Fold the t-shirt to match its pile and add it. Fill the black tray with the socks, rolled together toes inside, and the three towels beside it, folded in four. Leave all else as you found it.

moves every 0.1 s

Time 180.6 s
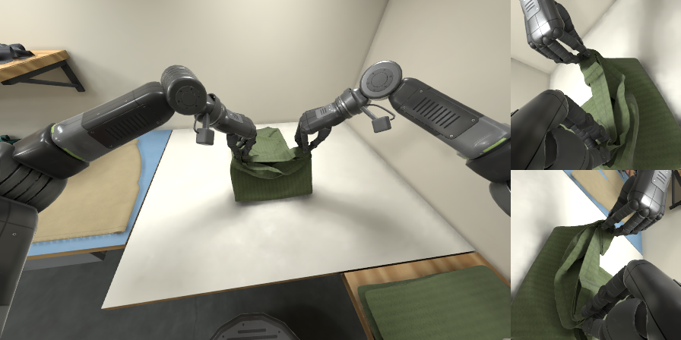C544 R538577352499598521400498504000t513536625i523548625m505550626r488547621l472549610e609548284 L490577346495598521405502470001t515464626i524448626m504447626r487452622l472451609e404550291 E497535

B553505500
B554505500
B553505499
B549505499
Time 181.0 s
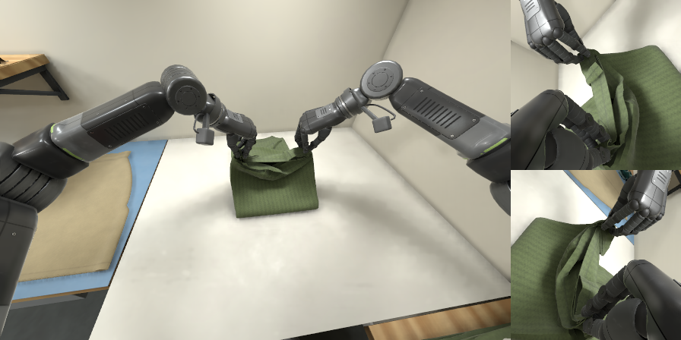C544 R538577351499598520400498504000t513536625i523548625m505550626r488547621l472549610e610548282 L490577345495598521405502470001t515464626i524448626m504447626r487453622l472451609e404550289 E497535

B544504500
B536503500
B525502500
B514502500
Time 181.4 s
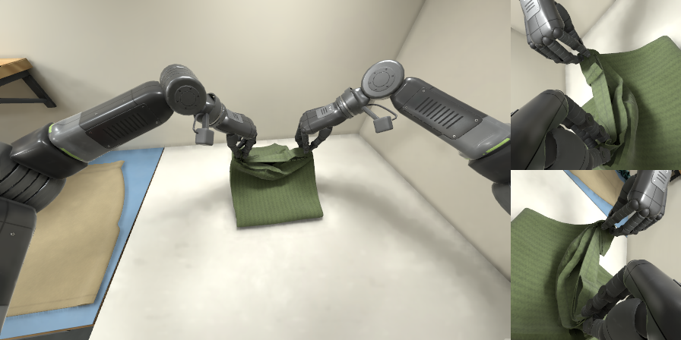C544 R538577350499598520400498504000t513536625i523548625m505550626r488547621l472549610e610548283 L490577344495598520405502470001t515464626i524448626m504447626r487453622l472451609e404549290 E497535

hold
hold
hold
hold
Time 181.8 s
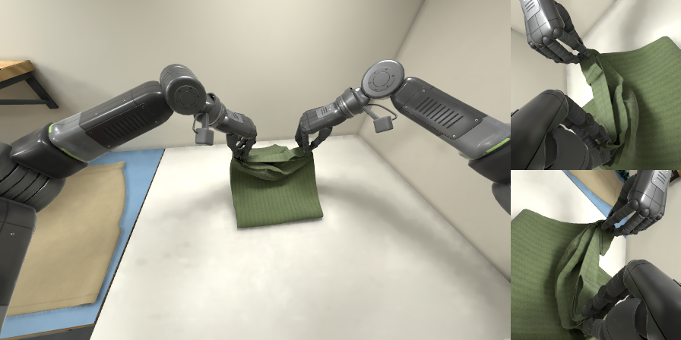C544 R538576351499598521400498504000t513536625i523548625m505550626r488547621l472549610e610548286 L490576345495598521405502470001t515464626i524448626m504447626r487453622l472451609e403549293 E497535

hold
hold
hold
hold
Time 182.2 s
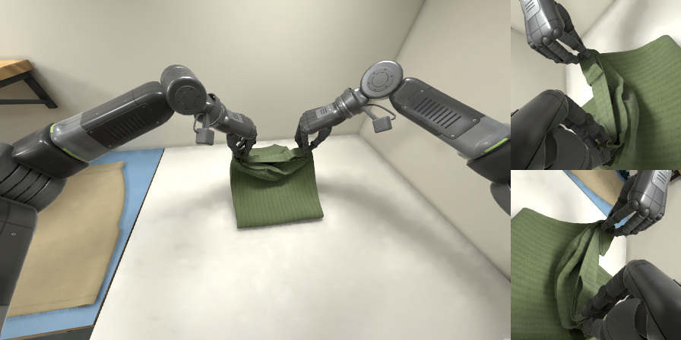C544 R538577351499598521400498504000t513536625i523548625m505550626r488547621l472549610e609548285 L490577345495598521405502470001t515464626i524448626m504447626r487453622l472451609e404550292 E497535

hold
hold
hold
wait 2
R498499503 L499500503
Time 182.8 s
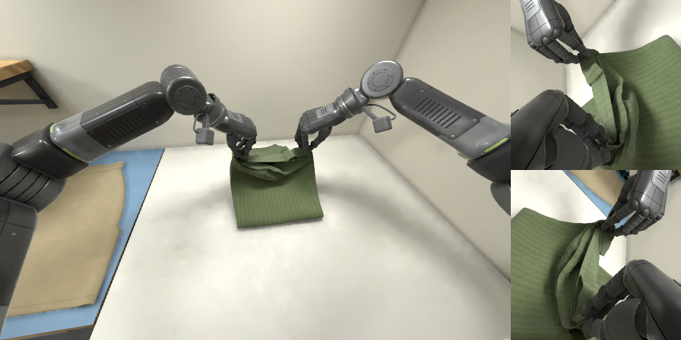C544 R538577351499598521400498504000t513536625i523548625m505550626r488547621l472549610e609548285 L490577345495598521405502470001t515464626i524448626m504447626r487453622l472451609e403550293 E497535

R497501509501501500500 L498501509501499501500
R496503516502502499500 L496503516501498501500
R496505519502503499500 L495504519502497501500
R496505520502503499500 L495505520502497501500
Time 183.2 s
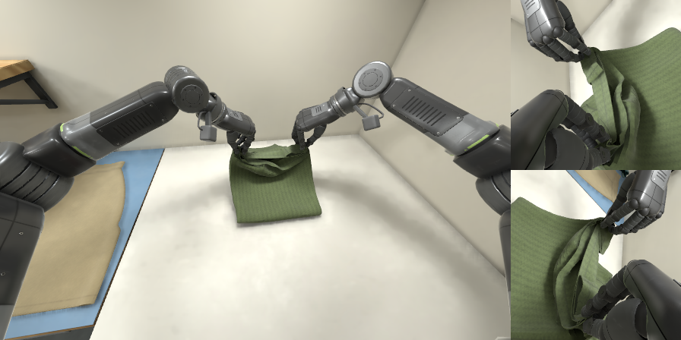C544 R536579358500597522400499507000t513536625i523548625m505550626r488547621l472549610e606549288 L488579352494597522406501467001t515464626i524448626m504447626r487453622l472451609e405550294 E497535

R496506520503503499500 L496506520502497501500
R496506519503502499500 L497507519502497501500
R496508519503502499500 L496508519502497501500
R496508519503502499500 L496508519502497501500
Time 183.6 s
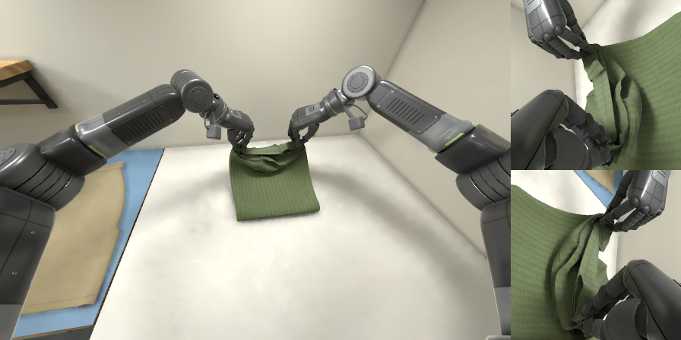C544 R535582366502597526401499510000t513536625i523548625m505550626r488547621l472549610e601550292 L487582360491597524407501463001t515464626i524448626m504447626r487453622l472451609e408552295 E497535

R496508518502503499500 L496509518502497501500
R497509517502503499500e488501508 L497510517502497501500
R497510517502503499500e489501506 L497510517502497501500
R497510516503503500500 L498510516502497501500
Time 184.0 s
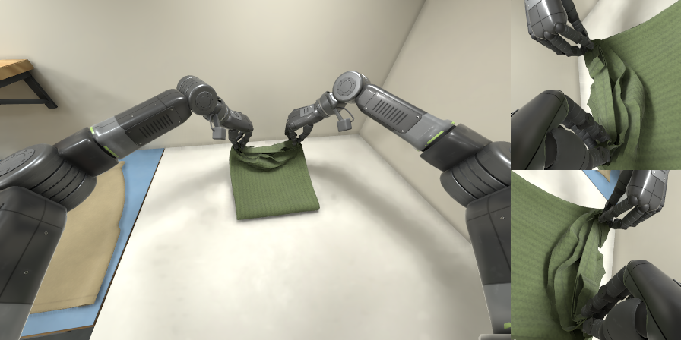C544 R534586374504596528401500514000t513536625i523548625m505550626r488547621l472549610e597550295 L486586368489596525409500460001t515464626i524448626m504447626r487453622l472451609e412553296 E497535

R496511516502503500500 L497511515502497501500
R497513515502503500500 L497513515502497501500
R497514515502503499500 L497514515502497501500
R497515514502503499500 L497515515502497501500e509504503
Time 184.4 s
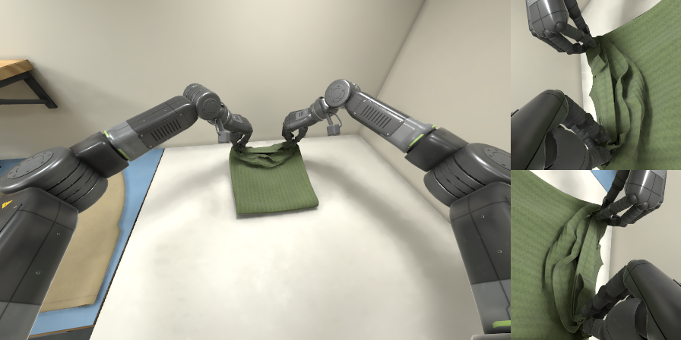C544 R533592381506595530402500518000t513536625i523548625m505550626r488547621l472549610e593553297 L485592374486595527410500456001t515464626i524448626m504447626r487453622l472451609e415556297 E497535

R497515514502503500500 L497515514503497501500
R497516514503503500500 L498516514503497501500
R497517513502503499500 L498517513502497500500
R497516511502503499500 L498516511501497500500
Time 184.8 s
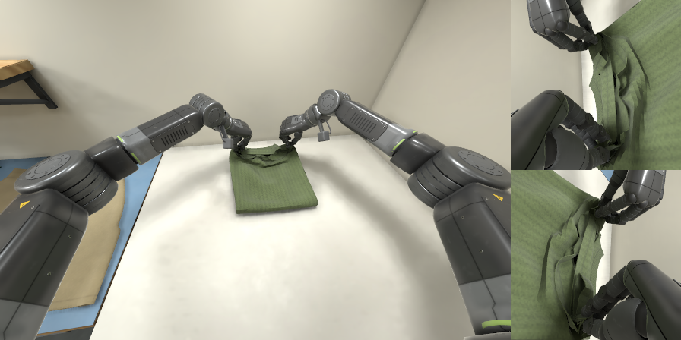C544 R532598386507595532402500521000t513536625i523548625m505550626r488547621l472549610e588556300 L484598380484595529412500453001t515464626i524448626m504447626r487453622l472451609e418558298 E497535

R498513509 L498514509501498500500
R498510506502502500500 L498510506501498501500
R499507504 L499507504
L500503502
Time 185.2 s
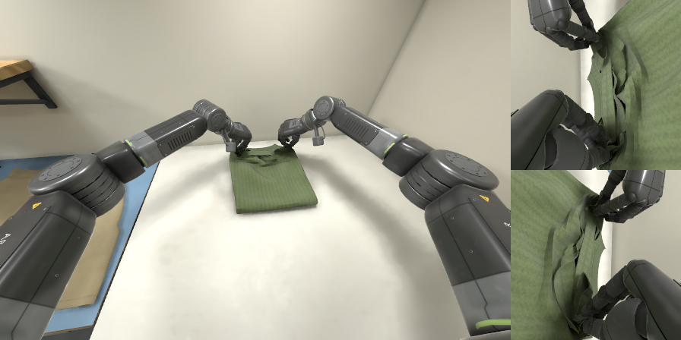C544 R532603389508594533403500524000t513536625i523548625m505550626r488547621l472549610e586559301 L484603383483594529413500450001t515464626i524448626m504447626r487453622l472451609e421560299 E497535

L500501500501500500500
hold
hold
hold
R500500501 L499500500
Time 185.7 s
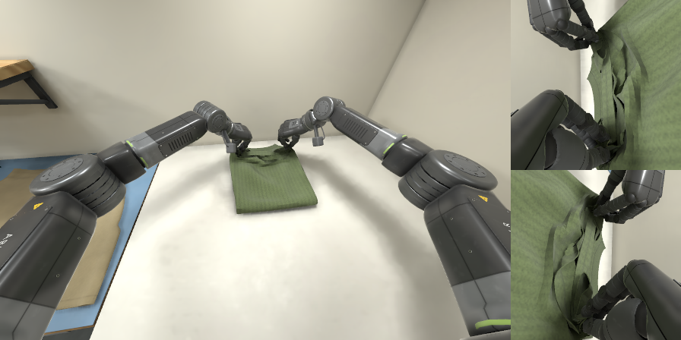C544 R532603389508594533403500524000t513536625i523548625m505550626r488547621l472549610e586559301 L484604383483594530413500450001t515464626i524448626m504447626r487453622l472451609e421561299 E497535

R500502503499499500500 L498502502499501499500
R499504505497498500500 L497504505498502499500
R499505506497498501500 L497505506497502498500
R499505507497498501500 L497505507497502498500
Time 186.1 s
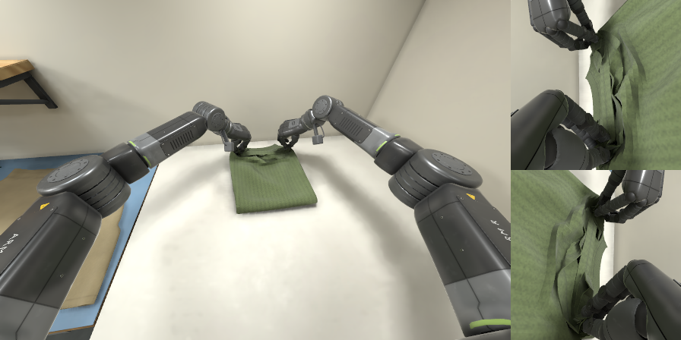C544 R532605392507595531402500522000t513536625i523548625m505550626r488547621l472549610e581560302 L483605385485595528412500452001t515464626i524448626m504447626r487453622l472451609e423562299 E497535

R500506507497498500500 L497505507497502499500
R500505507497498500500 L497505507497502499500
R500505506497498500500 L497506506498502499500
R500504506 L497505505498502499500
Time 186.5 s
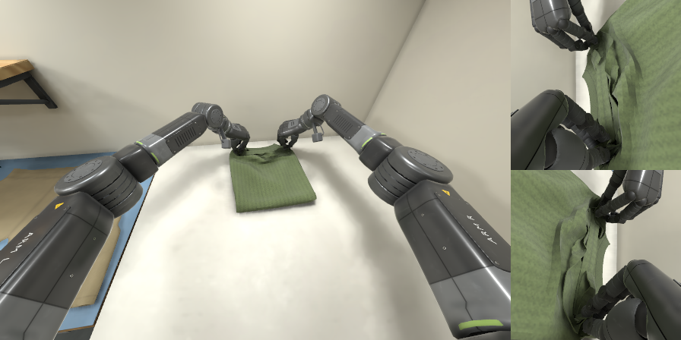C544 R532608394506596527402500520000t513536625i523548625m505550626r488547621l472549610e571560305 L483608388487596524411500454001t515464626i524448626m504447626r487453622l472451609e428563300 E497535

R499504504498499500500 L497504504498502499500
R500502502 L497503503
R499501498499499500500e456492503 L498502502499501499500
R500500497e469494501
